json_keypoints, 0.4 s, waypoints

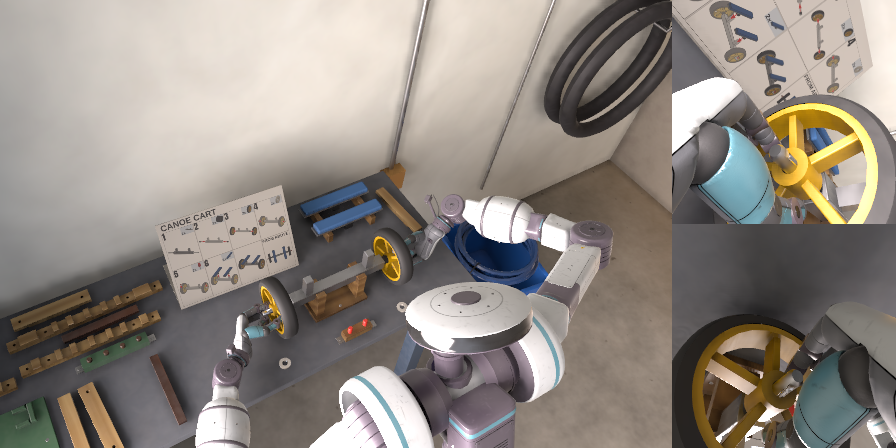R 601 -280 117, -1 100 0, -26 -1 -97, 26, tips 21 26 154, 22 90 154, 9 55 90. L 611 169 98, 3 -100 6, -96 -1 26, 26, tips 22 -26 153, 22 -90 154, 9 -55 90. Base. Camera -267 619 1758, 51 -37 -77, -51 -86 8
{"right": {"points": [601.9, -400.1, 117.1, 606.4, -280.0, 139.1, 594.6, -280.3, 94.3], "thumb": [21.5, 25.9, 153.5], "index": [22.1, 90.2, 154.2], "middle": [9.0, 55.1, 90.4]}, "left": {"points": [607.0, 288.3, 90.2, 588.5, 168.3, 103.5, 632.8, 168.9, 91.5], "thumb": [21.6, -26.2, 153.1], "index": [21.9, -89.9, 154.4], "middle": [8.9, -54.9, 90.2]}, "base": [0.0, 0.0, 0.000]}

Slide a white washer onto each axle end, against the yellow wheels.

{"right": {"points": [602.9, -443.7, 123.0, 605.9, -322.7, 139.3, 595.1, -325.0, 95.5], "thumb": [21.3, 26.1, 153.5], "index": [22.0, 89.7, 154.2], "middle": [9.0, 54.9, 92.1]}, "left": {"points": [607.8, 347.4, 103.0, 589.3, 227.3, 114.6, 632.7, 227.9, 103.0], "thumb": [21.3, -26.2, 153.1], "index": [22.0, -89.4, 154.3], "middle": [8.9, -54.7, 92.8]}, "base": [0.0, 0.1, 0.000]}
